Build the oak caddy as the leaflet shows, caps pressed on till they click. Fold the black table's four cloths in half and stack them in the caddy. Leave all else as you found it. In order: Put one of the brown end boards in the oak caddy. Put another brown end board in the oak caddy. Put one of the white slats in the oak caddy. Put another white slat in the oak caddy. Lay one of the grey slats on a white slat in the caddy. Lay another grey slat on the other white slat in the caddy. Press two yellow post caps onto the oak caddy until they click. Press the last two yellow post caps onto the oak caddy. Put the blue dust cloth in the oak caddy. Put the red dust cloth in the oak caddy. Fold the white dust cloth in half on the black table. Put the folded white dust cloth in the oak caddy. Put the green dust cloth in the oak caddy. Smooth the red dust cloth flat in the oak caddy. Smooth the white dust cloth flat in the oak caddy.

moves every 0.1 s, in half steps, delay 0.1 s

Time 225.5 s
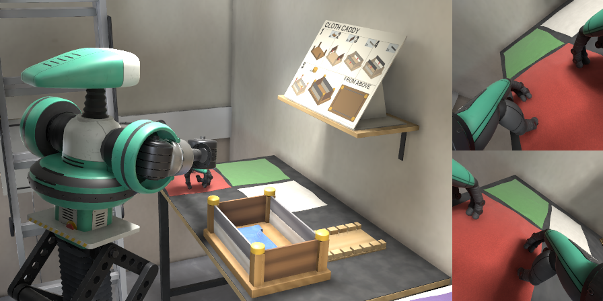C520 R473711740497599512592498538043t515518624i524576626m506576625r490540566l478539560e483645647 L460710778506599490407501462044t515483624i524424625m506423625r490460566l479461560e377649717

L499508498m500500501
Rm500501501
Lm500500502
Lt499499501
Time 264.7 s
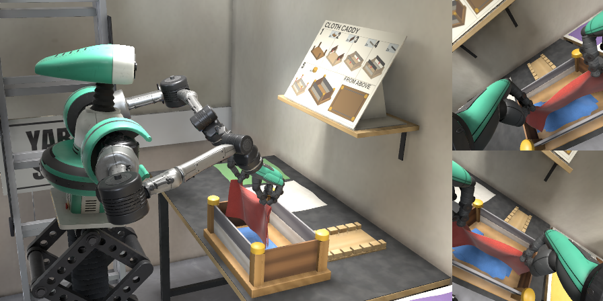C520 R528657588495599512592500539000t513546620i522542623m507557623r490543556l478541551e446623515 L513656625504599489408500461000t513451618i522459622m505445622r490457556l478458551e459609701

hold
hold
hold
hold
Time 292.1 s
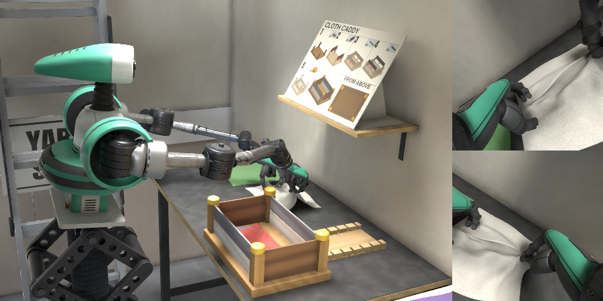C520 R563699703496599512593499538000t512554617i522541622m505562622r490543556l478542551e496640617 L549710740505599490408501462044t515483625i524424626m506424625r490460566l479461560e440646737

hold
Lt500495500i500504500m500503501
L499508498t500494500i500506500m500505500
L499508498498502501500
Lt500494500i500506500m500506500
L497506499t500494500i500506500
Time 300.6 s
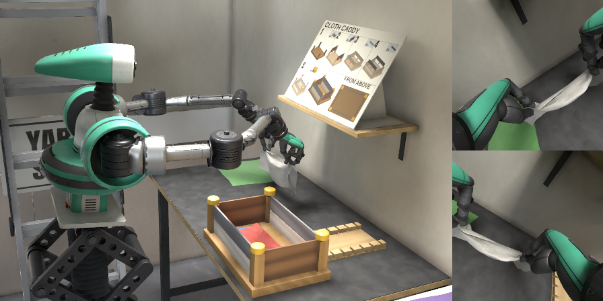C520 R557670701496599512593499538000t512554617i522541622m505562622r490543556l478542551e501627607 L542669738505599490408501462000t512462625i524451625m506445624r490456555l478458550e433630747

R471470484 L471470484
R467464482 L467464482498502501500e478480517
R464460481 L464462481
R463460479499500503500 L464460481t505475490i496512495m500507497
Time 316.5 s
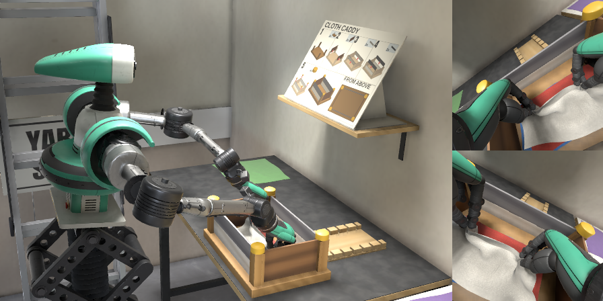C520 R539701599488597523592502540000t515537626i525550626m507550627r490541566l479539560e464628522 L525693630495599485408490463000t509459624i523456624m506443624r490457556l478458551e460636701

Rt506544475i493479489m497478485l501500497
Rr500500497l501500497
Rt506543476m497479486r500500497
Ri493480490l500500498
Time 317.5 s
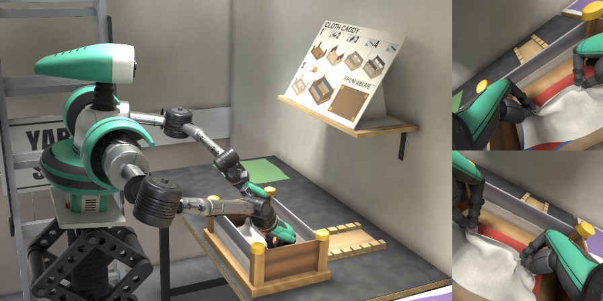C520 R539701599488597523592502540000t515538625i525549625m506549626r490541558l479540552e464628522 L525693630495599485408490463000t509459624i523456624m506443624r490457556l478458551e460636701

R501496497l500501499
R503492496498500501500r500501499
R503488496496500500500r500501499l500501499
R503486496496500500500
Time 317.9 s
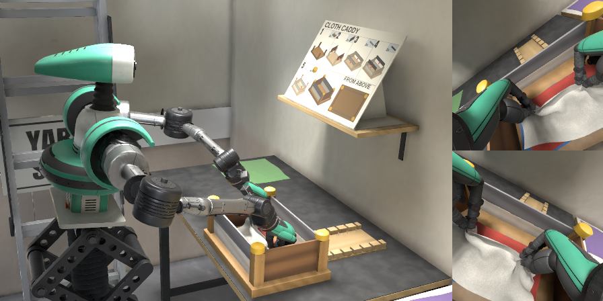C520 R539700598488597522592502540000t515538625i525549625m506549626r490542556l478541551e464627521 L525693630495599485408490463000t509459624i523456624m506443624r490457556l478458551e460636701

R503486496496500500500
R503486496494500501500
R503486496
R503486496497500502500
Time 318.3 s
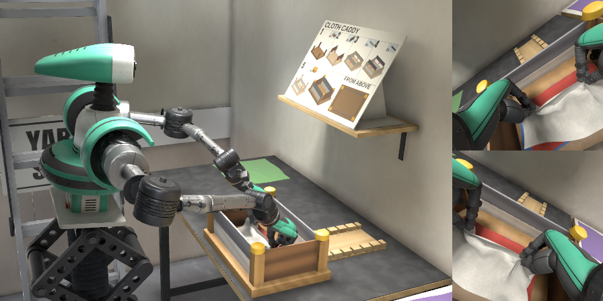C520 R540697597488598518592504539000t515538625i525549625m506549626r490543556l478542551e464627521 L525693630495599485408490463000t509459624i523456624m506443624r490457556l478458551e460636701

R503486496494500501500
R503488496
R503490496497498499500
R503492496498500501500
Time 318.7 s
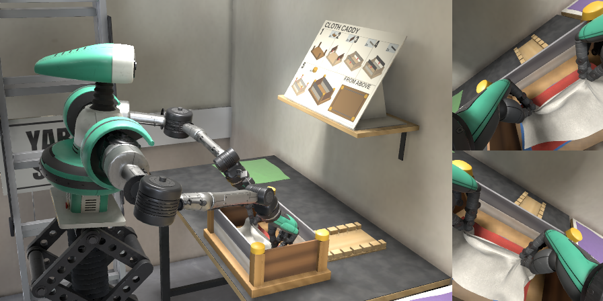C520 R540695596487598515592506540000t515538625i525549625m506549626r490543556l478542551e464627522 L526693630495599485408490463000t509459624i523456624m506443624r490457556l478458551e460636701

R502494499498500501500
hold
hold
hold
R497496499 L500496500
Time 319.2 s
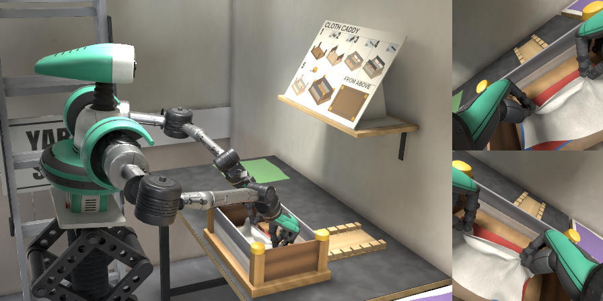C520 R540694596487598514591507540000t515538625i525549625m506549626r490543556l478542551e464627522 L526693630495599485408490463000t509459624i523456624m506443624r490457556l478458551e460636701

R497490499 L499490498
R497484499 L496484497501500497500
R497480499 L495480498
R496476497 L495476498501498497500
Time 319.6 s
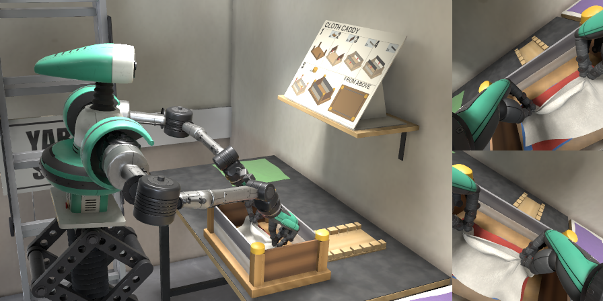C520 R540691596487598514592507540000t515538625i525549625m506549626r490543556l478542551e464626521 L525691630496599485408491463000t509459624i523456624m506443624r490457556l478458551e460635701

R495472498 L494474497
R494472497 L493474495499500498500
R494474497 L493474495501500497500
R494474497 L492474498
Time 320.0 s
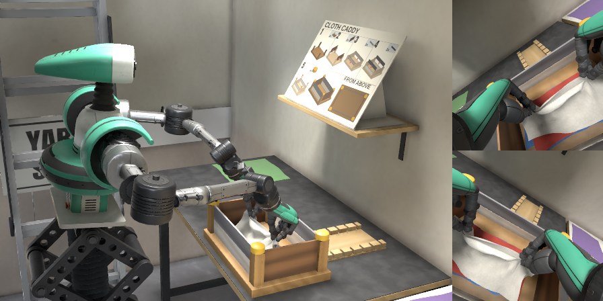C520 R539686595487598514592507540000t515538625i525549625m506549626r490543556l478542551e462626520 L524685629498599485408492462000t509459624i523456624m506443624r490457556l478458551e460633702

R491476496 L491474496
R491476496 L491474496
R489474497 L491474496499500498500
R489474497 L488476495501500497500
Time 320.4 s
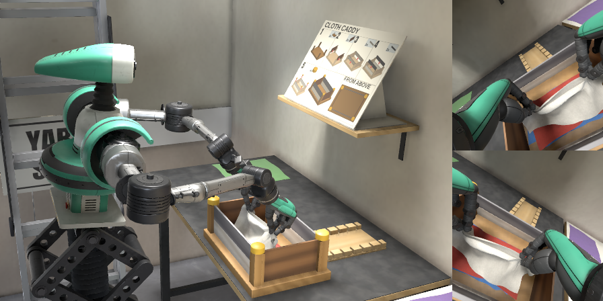C520 R537681594487598514592507540000t515538625i525549625m506549626r490543556l478542551e459625519 L522680628498599486408493462000t509459624i523456624m506443624r490457556l478458551e460631702

R488476495502500499500 L486476496e502482499
R487476493 L487476493
R485476494 L487476493
R486476496 L487476493
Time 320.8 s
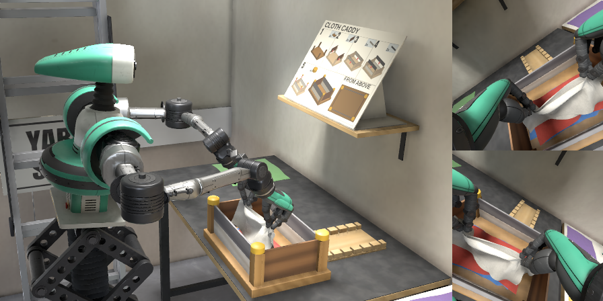C520 R534675593488598514592505540000t515538625i525549625m506549626r490543556l478542551e456624518 L519674627500599486408494462000t509459624i523456624m506443624r490457556l478458551e460628702

R486478496501500497500 L486478496501500497500
R485478494 L485478494
R485478494 L485478494
R488480495 L487480493e501480497
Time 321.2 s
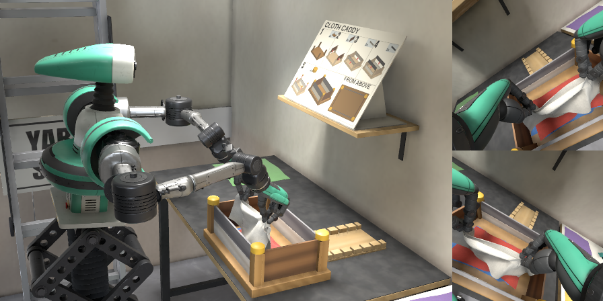C520 R531670592489598515592504540000t515538625i525549625m506549626r490543556l478542551e452623517 L516670626501599486408496462000t509459624i523456624m506443624r490457556l478458551e460626702

R490484494 L489484497e501474497
R494488497 L492490498502500499500e499478498
R495492498502500499500e495506498 L496492497e499482498
Le499486498
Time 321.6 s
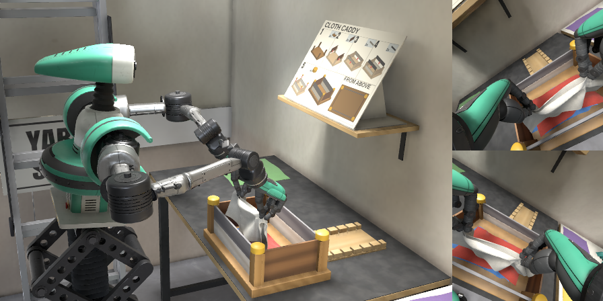C520 R530667591489598515592504540000t515538625i525549625m506549626r490543556l478542551e450623516 L514667625502599487408496462000t509459624i523456624m506443624r490457556l478458551e460622702

hold
hold
hold
hold
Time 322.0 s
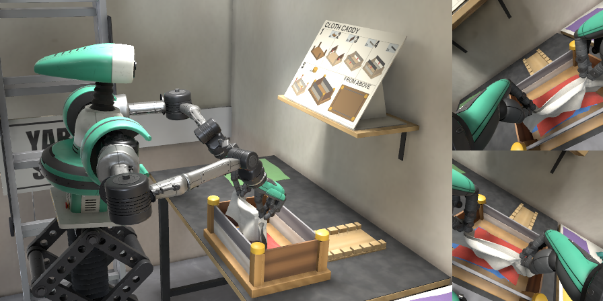C520 R529667591490598516592503540000t515538625i525549625m506549626r490543556l478542551e449623516 L514666625501599487408496462000t509459624i523456624m506443624r490457556l478458551e460620702

hold
hold
hold
hold
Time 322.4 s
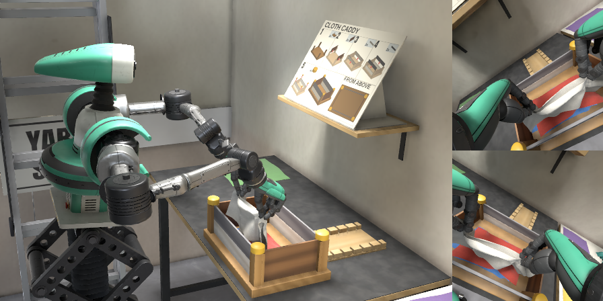C520 R529667591490598516592503540000t515538625i525549625m506549626r490543556l478542551e449623516 L514666625501599487408496462000t509459624i523456624m506443624r490457556l478458551e460620702

hold
hold
hold
hold
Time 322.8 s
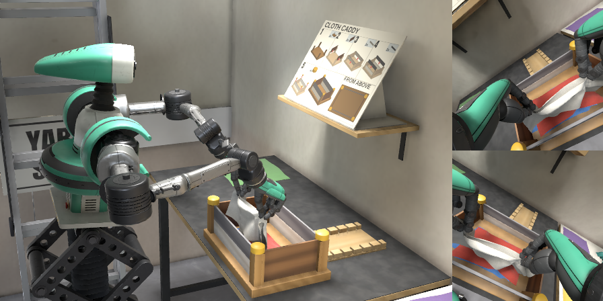C520 R529667591490598515592503540000t515538625i525549625m506549626r490543556l478542551e449623516 L514666625501599487408496462000t509459624i523456624m506443624r490457556l478458551e460620702

hold
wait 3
R497498499 L497502499498500501500
R495498498 L496506500497500504500
R489500497498500501500 L495510498497500506500
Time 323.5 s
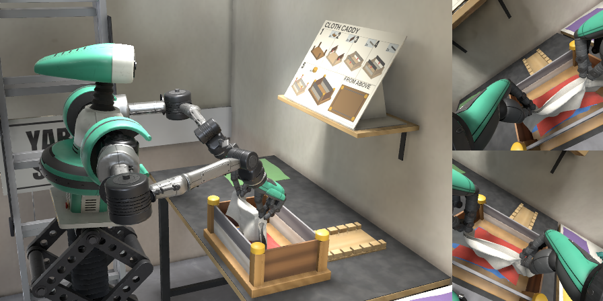C520 R529667591490598516592504540000t515538625i525549625m506549626r490543556l478542551e449623516 L514667625501599487408496462000t509459624i523456624m506443624r490457556l478458551e460620702

R486500496 L494512497496500509500
R485500494 L493514495494500510500
R485500494 L491516496494502510500
R484500495499500503500 L492518498496502509500
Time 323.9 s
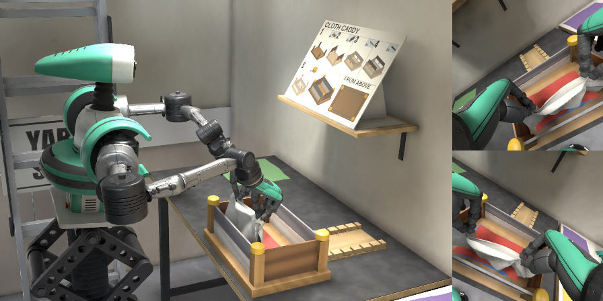C520 R527667590489598515592504540000t515538625i525549625m506549626r490543556l478542551e447623515 L513669624495598483408489462000t509459624i523456624m506443624r490457556l478458551e460622702

R486500496 L492518498496502509500
R486500496 L493516495496500509500
R486502496 L493518495498500508500
R486502496 L491518496498502508500
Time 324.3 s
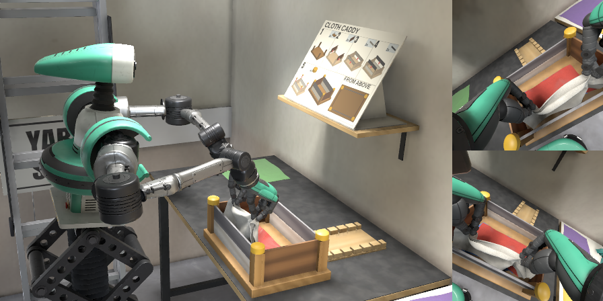C520 R523667589488598514592505540000t515538625i525549625m506549626r490543556l478542551e444623515 L511673623488597480409481464000t509459624i523456624m506443624r490457556l478458551e460625703

R488504495 L490520494497502506500
R487506498 L490522494497500506500
R487506498 L490522494497500506500
R486508496 L493522495498500505500
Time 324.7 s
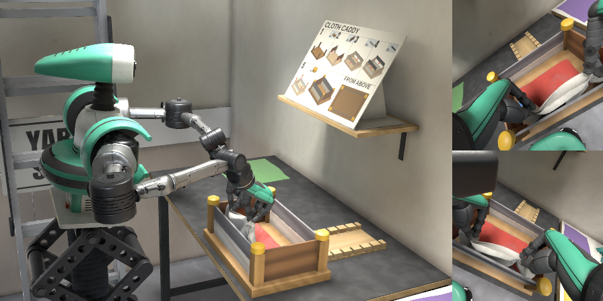C520 R521669588488598514592505540000t515538625i525549625m506549626r490543556l478542551e441622514 L508678622482596478410476465000t509459624i523456624m506443624r490457556l478458551e460629702

R489508497 L493520495498502505500
R492510498 L494516497
R493510499 L496512497498500501500
R497510499 L499510498
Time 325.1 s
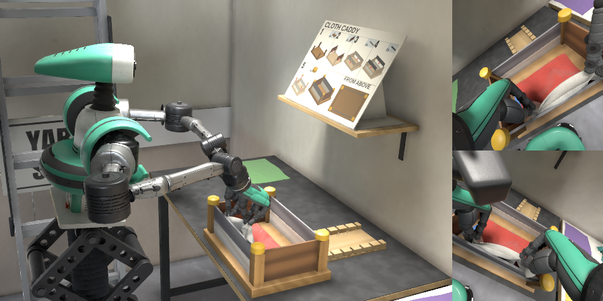C520 R518671587488598514592505540000t515538625i525549625m506549626r490543556l478542551e438622514 L507682621479595477410472466000t509459624i523456624m506443624r490457556l478458551e460631702

R503508501 L503506501
R508508502 L506502503
R514510504 L510502506502500499500
R517510506 L514502508503500496500
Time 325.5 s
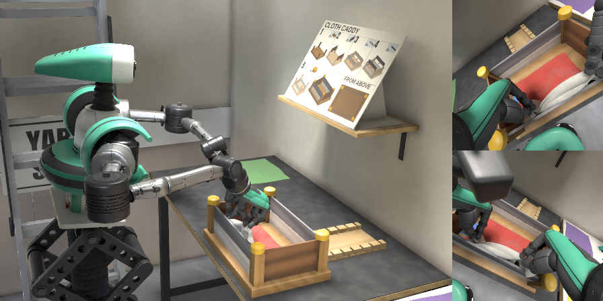C520 R519673587488598514592505540000t515538625i525549625m506549626r490543556l478542551e439622514 L507684621479595477410471466000t509459624i523456624m506443624r490457556l478458551e460632702

R518510508 L515502510
R521510509 L517500509502498495500
R521510509 L517500509
R519512505 L516502507503500496500e499492503
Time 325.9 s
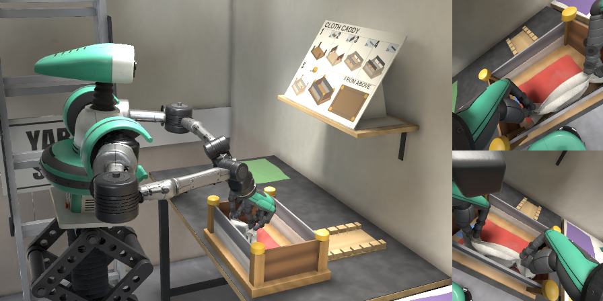C520 R523675589488598514592506540000t515538625i525549625m506549626r490543556l478542551e444622515 L511684622481596478410474465000t509459624i523456624m506443624r490457556l478458551e460632702

R516512505 L514504508503500496500
R516512505 L513504507
R515512506 L511504508501500497500
R515512506 L510504506500500496500
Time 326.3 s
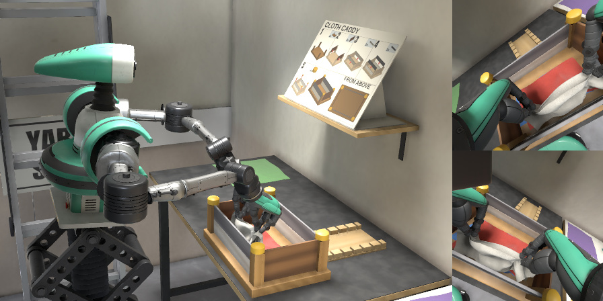C520 R527678590488598514592506540000t515538625i525549625m506549626r490543556l478542551e448623516 L514685624484596479409477464000t509459624i523456624m506443624r490457556l478458551e460631702

R515512506498500501500 L510504506
R512514505 L513506507503498496500
R512514505 L513506507
R514514504 L510506506503500496500
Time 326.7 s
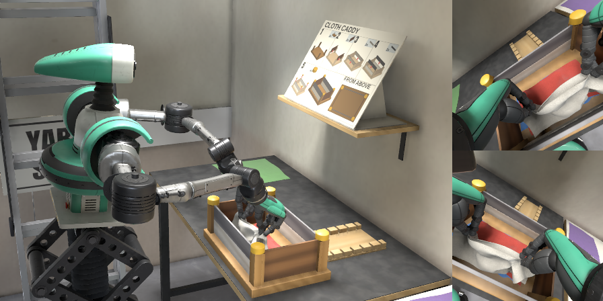C520 R530681592487598514592506540000t515538625i525549625m506549626r490543556l478542551e452623517 L517686626486597480409480464000t509459624i523456624m506443624r490457556l478458551e460632702

R515512506500500500500 L510506506
R515512506 L510506506501500497500
R515514506 L510506506500500496500
R513514507 L512508505
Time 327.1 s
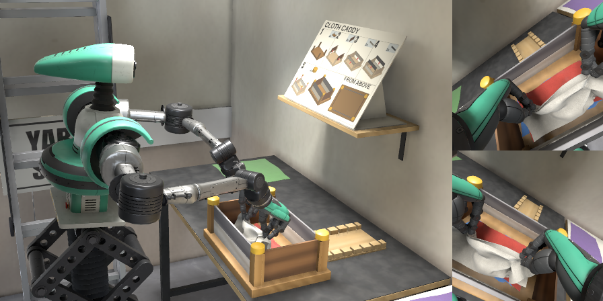C520 R533684593487598514591507540000t515538625i525549625m506549626r490543556l478542551e456624518 L519688627488597481409482464000t509459624i523456624m506443624r490457556l478458551e460632702

R512514505 L512508505501500497500
R512514505 L509506504503498496500
R514514504500500500500 L509506504
R514514504 L510508506501500497500e499518498
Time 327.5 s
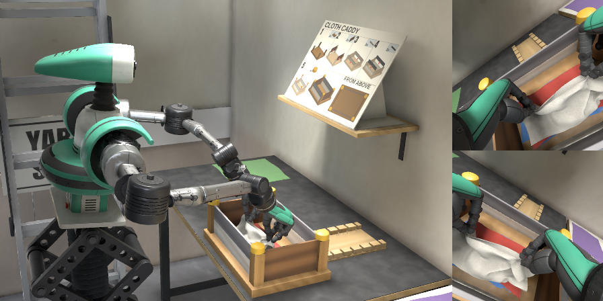C520 R536687594487598514591507540000t515538625i525549625m506549626r490543556l478542551e459625519 L522689628491598482408484463000t509459624i523456624m506443624r490457556l478458551e460633702

R513514507 L510510506501500497500e497522499
R513514507 L510510506501500497500e499514498
R512514505 L511506503501500497500
R512514505 L511508503501500497500
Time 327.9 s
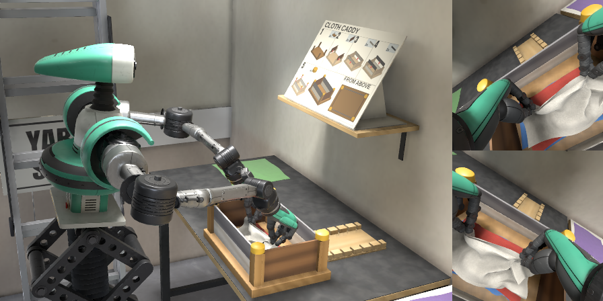C520 R539690595487598514591507540000t515538625i525549625m506549626r490543556l478542551e462626521 L524692629493598482408486463000t509459624i523456624m506443624r490457556l478458551e460636702

R512512505 L509510504503500496500
R512514505 L510512506
R512514505 L510510506501500497500
R513514507 L509510504501500497500
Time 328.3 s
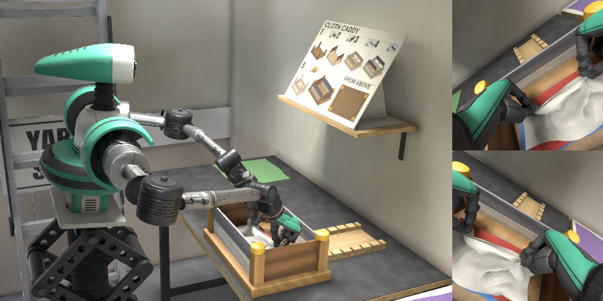C520 R542694596487598514591507540000t515538625i525549625m506549626r490543556l478542551e465627522 L527694630494598484408488462000t509459624i523456624m506443624r490457556l478458551e460637701

R512514505 L509512504501498497500e498516497
R511514503 L509510504501498497500e496522497
R508512502 L506508503501500497500e496518497
R505506504 L505504502e497510499
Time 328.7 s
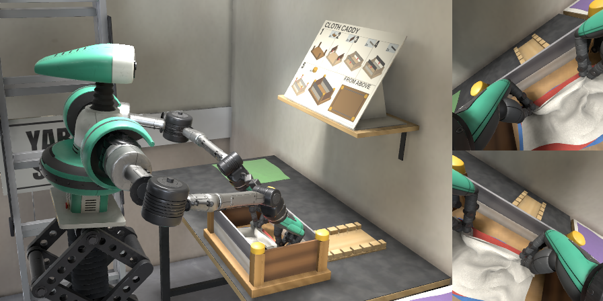C520 R545697597487598514591507540000t515538625i525549625m506549626r490543556l478542551e468628524 L529696631496599484408490462000t509459624i523456624m506443624r490457556l478458551e459640700

R504502503 L504502503
L501502502
R500500500
hold
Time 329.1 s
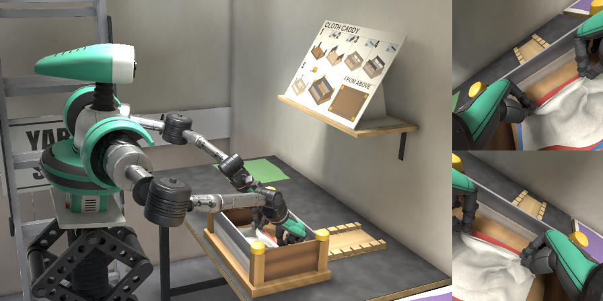C520 R546698598487598514591507540000t515538625i525549625m506549626r490543556l478542551e469629525 L530697631497599484408491462000t509459624i523456624m506443624r490457556l478458551e459641700

hold
R497492499 L497492499
R495484498 L495484498501500497500
R491472496 L492474498
R485464494 L488466495502500499500
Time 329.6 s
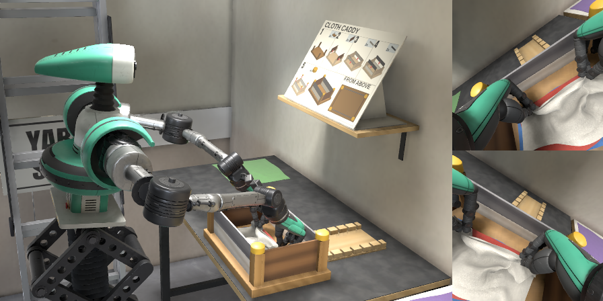C520 R545697597487598514591507540000t515538625i525549625m506549626r490543556l478542551e468628524 L530696631498599484408492462000t509459624i523456624m506443624r490457556l478458551e459641700

R485458494 L485460494
R484456493 L484456493502500499500
R483454494 L484456493
R483454494 L483454491
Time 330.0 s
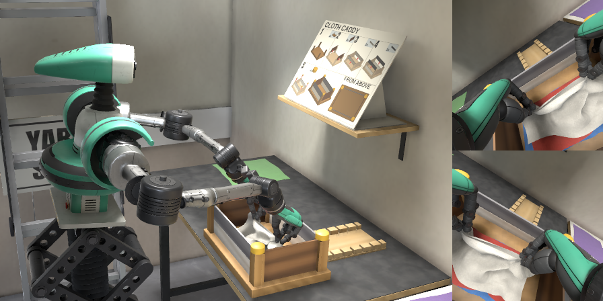C520 R542688596487598514592506540000t515538625i525549625m506549626r490543556l478542551e464626522 L527687630499599486408493462000t509459624i523456624m506443624r490457556l478458551e460638701

R483454494 L482454492499500498500e504474503
R483454494 L482454492501500497500e502472503
R483454494 L483454494e503464501
R484454493502500499500 L485454494e503456501
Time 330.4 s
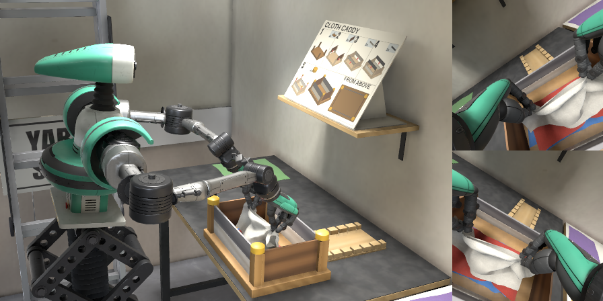C520 R538678595487598514592506540000t515538625i525549625m506549626r490543556l478542551e460625520 L523678628500599486408495462000t509459624i523456624m506443624r490457556l478458551e460633702

R488454495 L489454497e501460502
R493452499 L495452498500498500500e500460500
R497448502501500497500 L497448499501498497500e498452501
R497446504 L497446502e497456502
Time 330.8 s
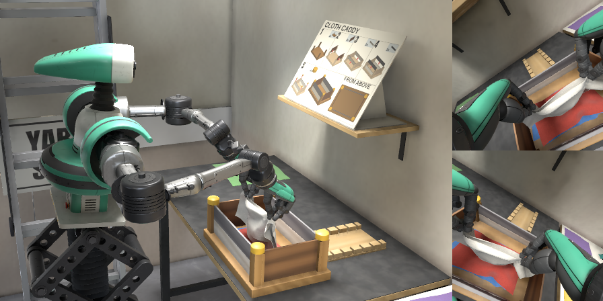C520 R536668593488598515592505540000t515538625i525549625m506549626r490543556l478542551e457623518 L520667627501599486408495461000t509459624i523456624m506443624r490457556l478458551e460624702

R497444506 L497444506e495456503
R496446509502500499500 L498444508502500499500e491448505
R496450509501500497500 L497450511501500497500e489446509
R497454511501500497500 L495454512501500497500e488448507
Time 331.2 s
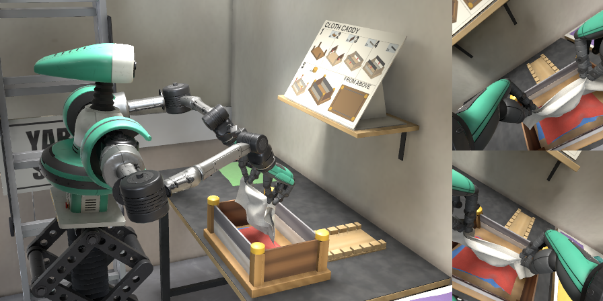C520 R535656595490598515592503540000t515538625i525549625m506549626r490543556l478542551e458623519 L520655628502599487408497461000t509459624i523456624m506443624r490457556l478458551e459613703

R496462514 L495462512
R493470516 L494470515
R490478524501500497500 L492478523502500499500
R492480534 L491480533501500497500
